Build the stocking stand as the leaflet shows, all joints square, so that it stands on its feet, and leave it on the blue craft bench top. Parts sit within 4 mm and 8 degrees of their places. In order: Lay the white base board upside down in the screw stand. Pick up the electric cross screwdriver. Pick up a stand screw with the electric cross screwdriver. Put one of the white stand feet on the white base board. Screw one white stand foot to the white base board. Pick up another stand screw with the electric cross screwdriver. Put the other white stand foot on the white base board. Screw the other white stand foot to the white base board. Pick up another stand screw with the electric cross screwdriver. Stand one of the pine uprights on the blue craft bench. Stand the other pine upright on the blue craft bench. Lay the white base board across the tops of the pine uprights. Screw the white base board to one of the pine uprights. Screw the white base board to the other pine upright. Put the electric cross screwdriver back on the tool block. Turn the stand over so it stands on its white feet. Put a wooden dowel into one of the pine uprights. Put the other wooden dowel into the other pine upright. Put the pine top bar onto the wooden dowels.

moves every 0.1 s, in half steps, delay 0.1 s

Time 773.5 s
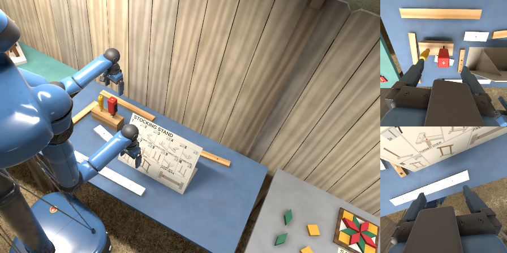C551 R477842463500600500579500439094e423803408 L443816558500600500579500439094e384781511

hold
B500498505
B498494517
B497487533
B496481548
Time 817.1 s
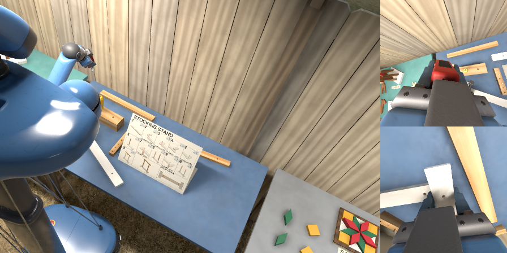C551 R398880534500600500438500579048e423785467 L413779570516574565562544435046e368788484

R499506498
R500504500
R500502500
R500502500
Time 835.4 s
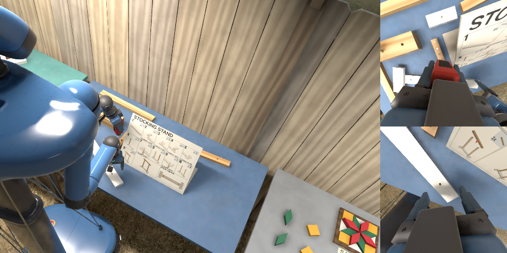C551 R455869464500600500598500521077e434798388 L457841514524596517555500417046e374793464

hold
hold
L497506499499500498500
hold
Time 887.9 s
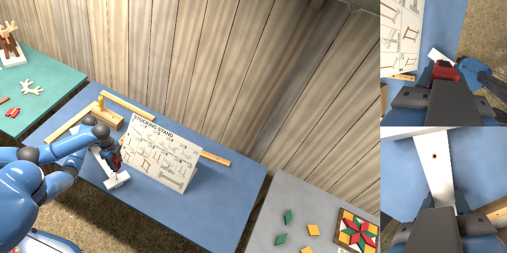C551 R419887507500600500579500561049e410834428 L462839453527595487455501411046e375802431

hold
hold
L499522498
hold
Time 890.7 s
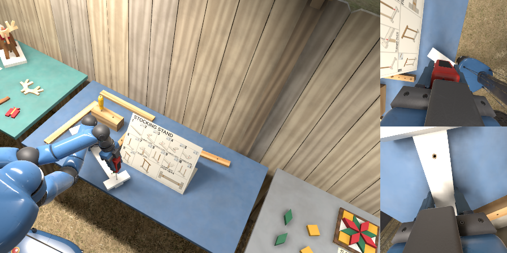C551 R419887507500600500579500561049e410834428 L462841453528595487456501410046e374803431

hold
hold
hold
hold
hold
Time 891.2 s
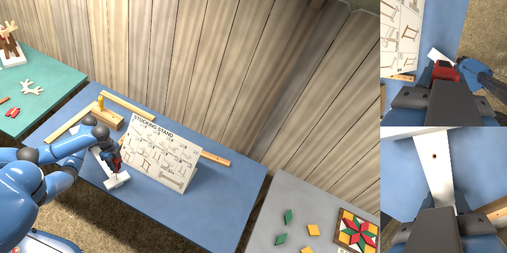C551 R419887507500600500579500561049e410834428 L462842453528595488456501410046e374803431

L497534499
hold
hold
L497532497
hold
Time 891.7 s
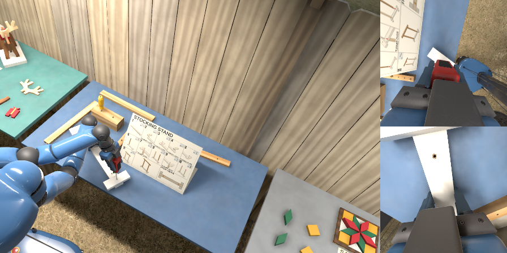C551 R419887507500600500579500561049e410834428 L462842453528595488457501410046e374803431

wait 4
L497534497
hold
hold
L497510499
L499488498
L500472500
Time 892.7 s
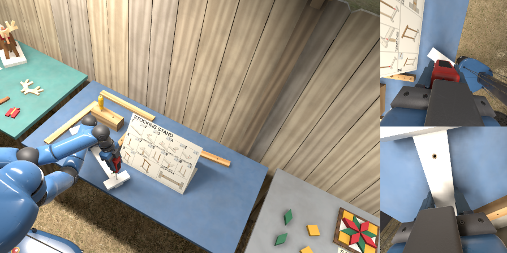C551 R419887507500600500579500561049e410834428 L462841453527595487455501411046e374803431

L499460498
L499464498
L499478498
L500490500
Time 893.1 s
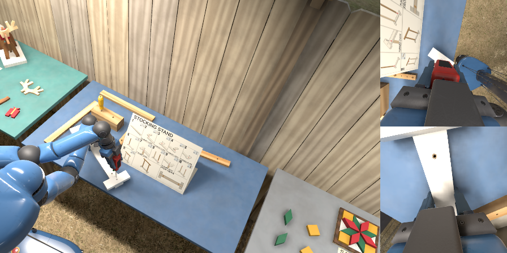C551 R419887508500600500579500561049e410834428 L462835453526596487454500411046e376800431

hold
hold
R500500500500500500528
hold
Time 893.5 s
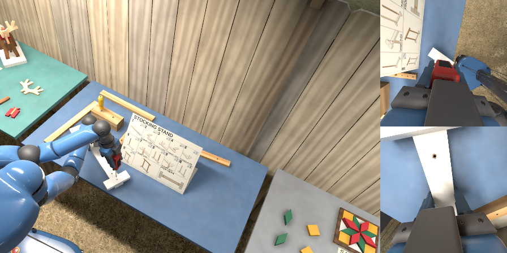C551 R419887508500600500579500561049e410834428 L462834453526596487455500411046e376800431

hold
hold
hold
R497498499
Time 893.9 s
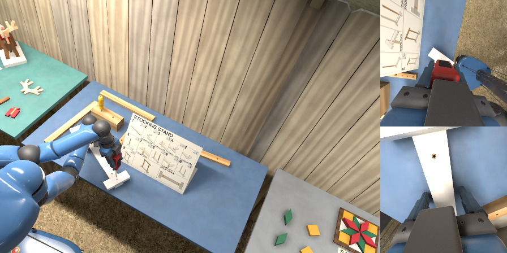C551 R420887508500600500579500561077e410834428 L462834453526596487455500411046e376800431

R497492499 L498488505
R499484498 L494474513500496500500
R500470500 L486468539500490500500
R497452499501500497500 L476476575500482500500
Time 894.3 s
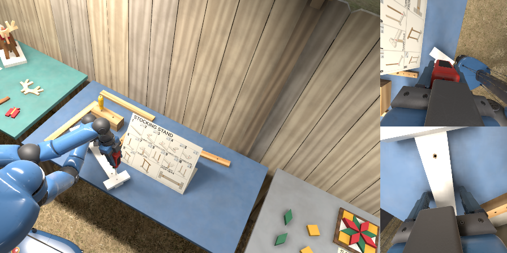C551 R420883507500600500579500561077e410834429 L461830457526596488458500409046e376798433

R490450495503500490500 L465484598500478500500
R480466486504498482500 L459486604500476500500
R480482467513500472500 L456486598502476499500
R490494442527502469500 L457486588502480499500
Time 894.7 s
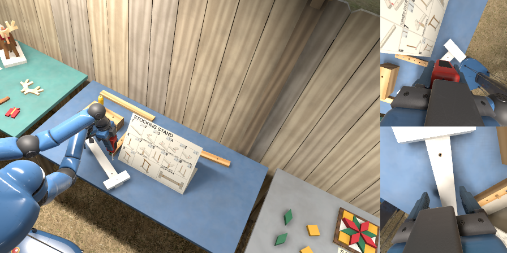C551 R416875504513599506578486561077e405838423 L453828479528596492475500403046e371796444

R509492423537504472500 L463488568500482500500
R532474412543508483500 L474490545500486500500
R553456409543512491500 L484494527
R562442416544514497500 L494496513502498499500
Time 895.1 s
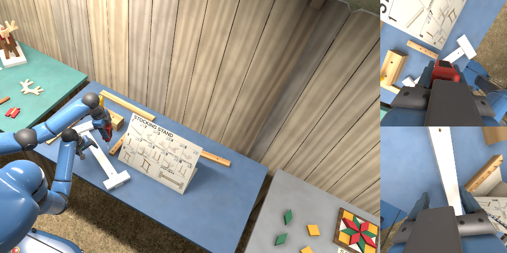C551 R422870486528590534577458547077e403851394 L446826491529596495484500401046e368795449

R566430430540514500500
R572420445539514501500
R577412460536516500500
R582410475533518497500
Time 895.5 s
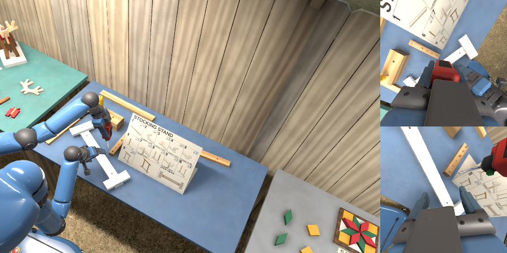C551 R438852473532577555582448524077e404854378 L446826491529595496484501401046e368795449

R588410490530518496500
R592414503526518495500
R596416513521518494500
R597418516516516492500
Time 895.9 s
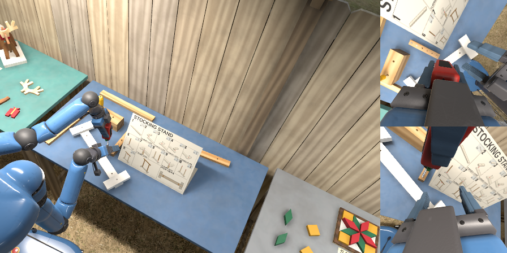C551 R458833473543563565582442502077e409853385 L446826491529595496484501401046e368795449

R597420516514514491500
R595420517514514491500
R593418516514514491500
R592416514512514492500
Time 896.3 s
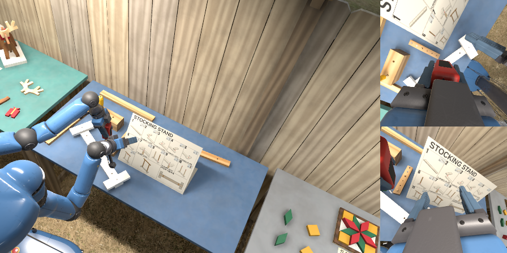C551 R479816477553554566577438488077e421848399 L446826491529595496484501401046e368795449

R591414512511512490500
R589412511511512490500
R588410509509510490500
R587408507509510490500
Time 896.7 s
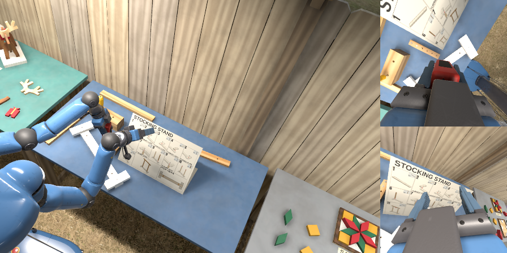C551 R500796480562545564572434477077e436838410 L446826491529595496484501401046e368796449

R585408506511510490500
R585410506512510487500
R586412510514508486500
R586418514517506488500
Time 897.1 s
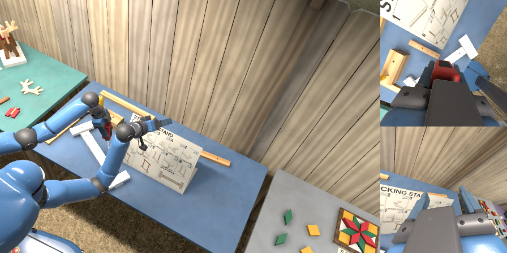C551 R519777482570533563564431466077e450826417 L446826491529595496484501401046e368795449

R576434517517504490500
R555458517514502493500
R533480514509502495500
R513494506
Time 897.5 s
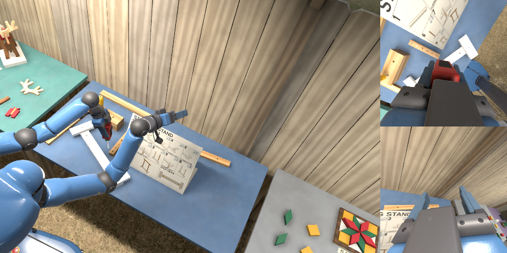C551 R532767486573523564559431458077e456820418 L446826491529596496484501401046e368795449

R500498500502500499500
R497498499
hold
B501499501
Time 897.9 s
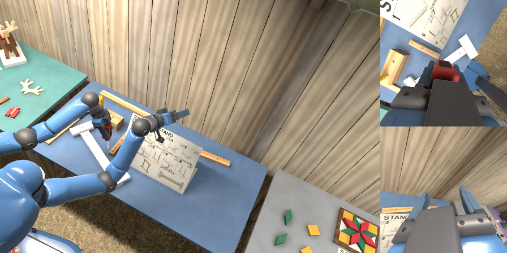C551 R533767486573522565559432457077e456820418 L446826491529595496484501401046e368795449

B505493506
B511485513
B518476521
L506504504499500503500 B524469527
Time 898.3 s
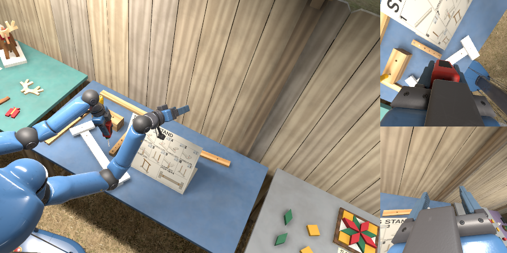C551 R533765495571522567560431459077e461820425 L447825497530595497488501401046e371796453

B528465531
B530462533
B530462534
L497494497 B528464534
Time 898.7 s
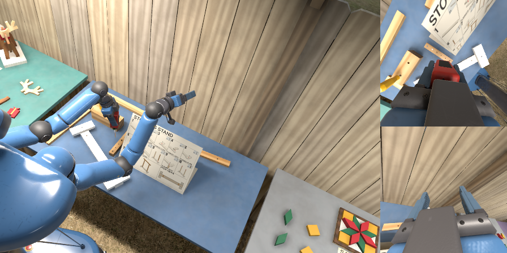C551 R540767523563522574564432466077e474820445 L454827516529596499498500400046e382795464

L497494496 B525467531
B522472525
B517479519
B510487512
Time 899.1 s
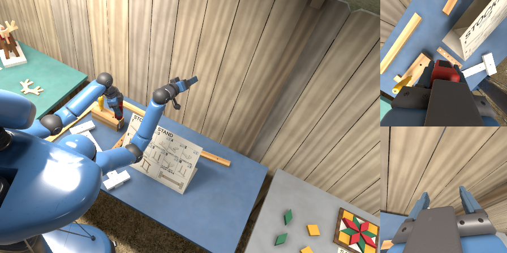C551 R542767545557523579567432471077e481820462 L457827531529596502506500400046e389795473

hold
hold
hold
hold
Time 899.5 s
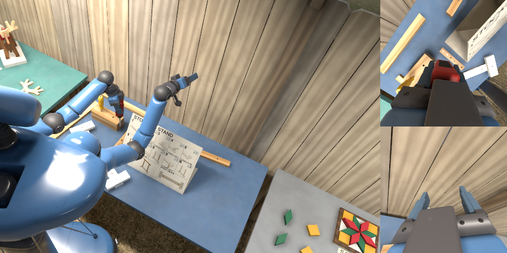C551 R541766546557522579567431471077e482820463 L456826531529596502507500400046e389795473

hold
hold
hold
hold
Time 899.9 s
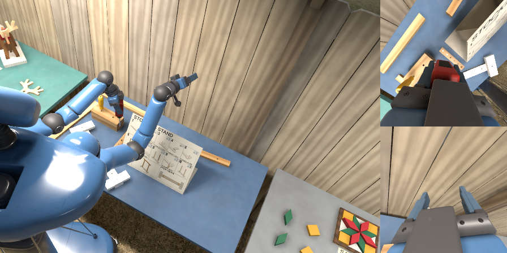C551 R542767546557522579567432471077e482820463 L456827532529596502507500400046e389795473

hold
hold
L508496497496498502500
L515498492495496507500
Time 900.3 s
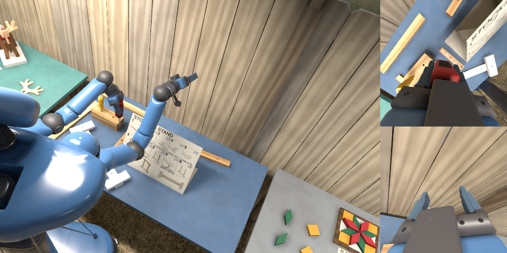C551 R541766546557522579567431471077e482820463 L457826532528596501508499400046e390793474

L513512476499494508500
L508528463503496508500
L517524470504504498500
L531512486503510490500
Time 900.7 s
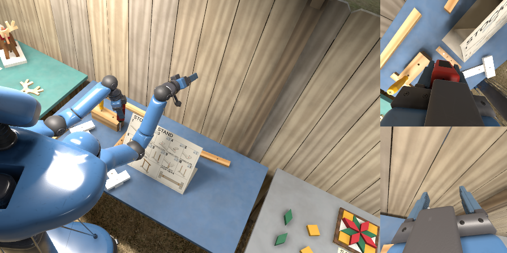C551 R542767546557522579567432471077e482820463 L460831526525597502509500400046e392797470

L524518497501508490500
L510528501
L500528500
L498516498
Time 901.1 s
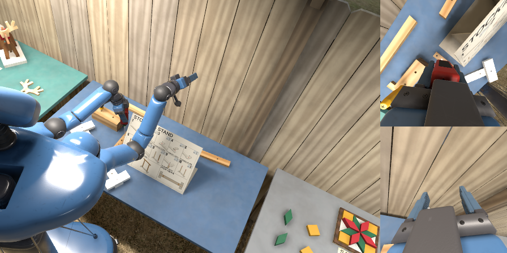C551 R541767546557522579567431471077e482820463 L463836526529596502505500400046e392798469

hold
hold
hold
L500498500
hold
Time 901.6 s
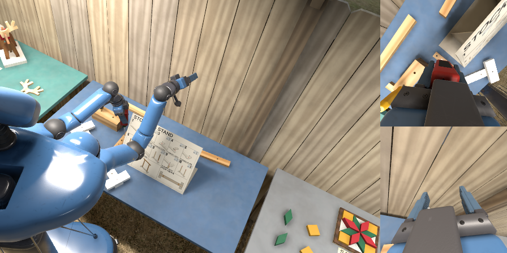C551 R541767546557522579567431471077e482820463 L463837526529596502505500400046e392799469

hold
L498498498
L498502498
L500506500500500502500
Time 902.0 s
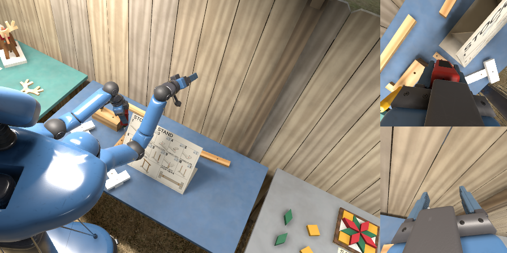C551 R541767546557522579567432471077e482820463 L463838526529596502505500400046e391799469

L500508500
L500508500
L500510500
L500510500
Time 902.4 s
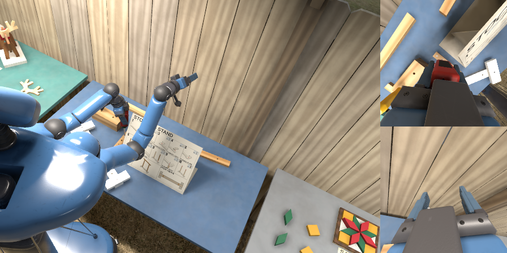C551 R541767546557522579567432471077e482820463 L464840526529596502505500400046e392799469

L498508498
L498508498
L498510498
hold
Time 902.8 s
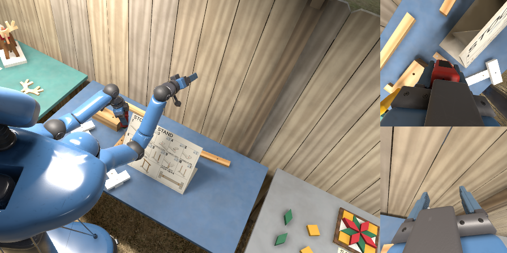C551 R541766546557522579567431471077e482820463 L463841526529596502505501400046e391799469

hold
hold
hold
hold
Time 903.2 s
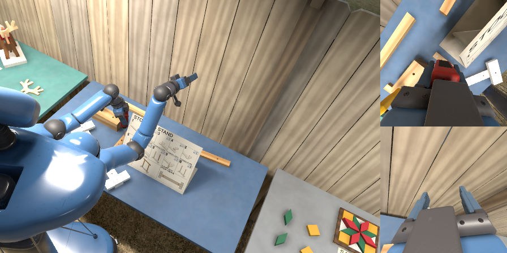C551 R541766546557522579567431471077e482820463 L463841526529596502505501400046e391800469

hold
L500500500
L500492498
L500478498
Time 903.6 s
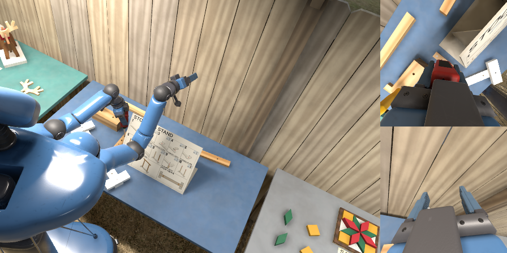C551 R541767546557522579567431471077e482820463 L463841526529596502505500400046e391799469

L500462500
L500454500
L498456498
L500466498
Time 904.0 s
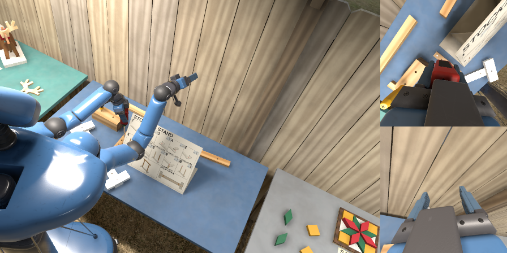C551 R541766546557522579567431471077e482820463 L463833526529596502505500400046e392797469

L500480500
L500490500
hold
hold
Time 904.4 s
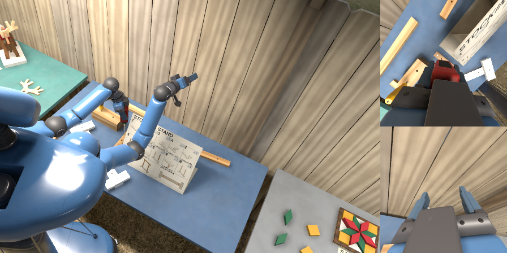C551 R541767546557522579567432471077e482820463 L463831526529596502505500400046e393795470

hold
R495514505494500501500 L497478508502500500500
R487536512488498503500 L495456523504500500500
R476564521479498507500 L484442554510500499500
R465590528469498510500 L474440584516498498500
